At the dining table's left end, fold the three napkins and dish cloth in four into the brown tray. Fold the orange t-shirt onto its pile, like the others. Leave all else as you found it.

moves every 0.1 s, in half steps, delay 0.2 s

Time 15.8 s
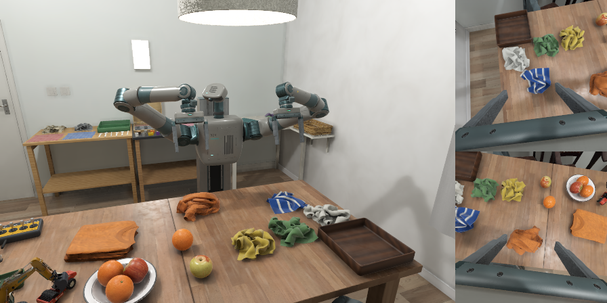C519 R460605553510594468404500471128e374553602 L579605584510594467404500471128e634572656

R500498504 L500496504
R499498506
hold
hold
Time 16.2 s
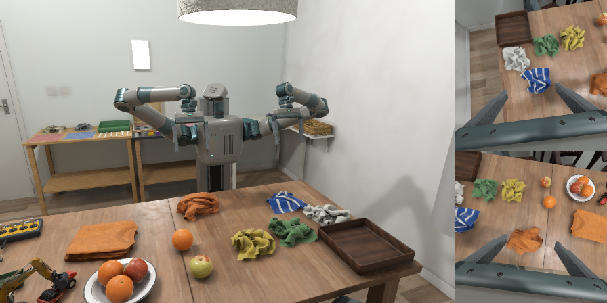C519 R461605554510594468404500471128e374553602 L579605584510594467404500471128e634572656

hold
hold
B501504500
B502515502
B504530504
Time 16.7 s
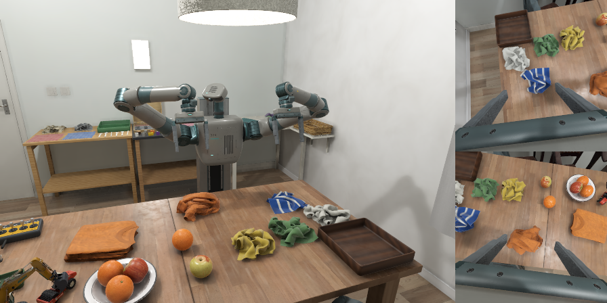C519 R461605554510594468404500471128e374553602 L579605585510594467404500471128e635572656

L509502505500500502500 B505539506
R511494505 L511502505 B505538506
B504526505
hold
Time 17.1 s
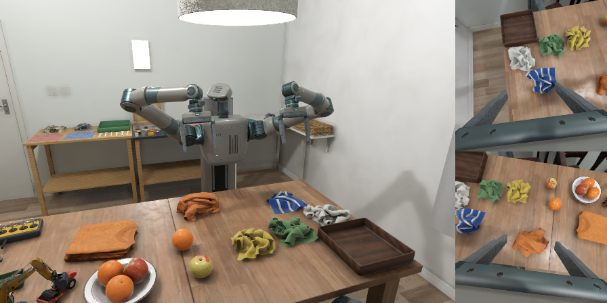C519 R476605556510594468405500470128e391553602 L595605588510594467405500470128e650572661

hold
hold
hold
hold
